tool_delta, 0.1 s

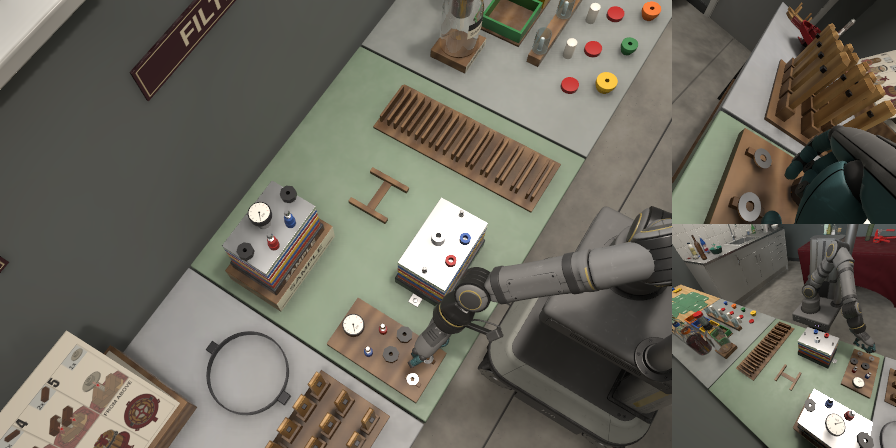R 69 1370 289, 0 100 0, -81 0 -58, 20, tips 13 16 91, 14 61 91, 5 36 62. Base. Camera 2215, -8 92 39, 100 8 0

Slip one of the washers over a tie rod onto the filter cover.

R501500501500500500501t500499500i499501500m500500500 B500500500
